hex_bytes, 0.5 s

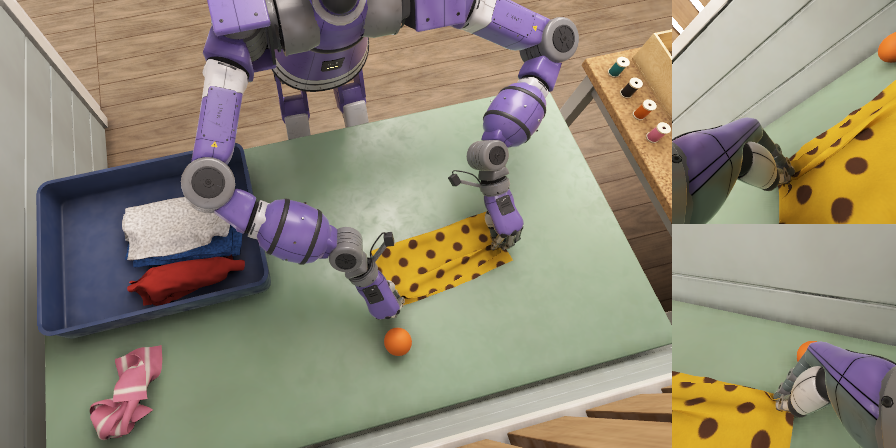R 149 1018 218, 43 88 18, 26 7 -96, 0, tips 13 43 124, 20 50 125, 3 48 126, -12 46 121. L 392 1021 355, 13 95 -29, -36 32 88, 0, tips 13 -47 123, 22 -51 126, 3 -50 127, -12 -47 121. Base. Camera 1040, 1 93 37, 100 -1 0

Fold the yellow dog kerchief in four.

7E77EE7EF7C17AF7E5C637EB63C86C81B97683F7FC91882E7FA8EC7FF7F37ED8186318137FFB047E0A3789481865C85C7EE6A08387FD716808800800800
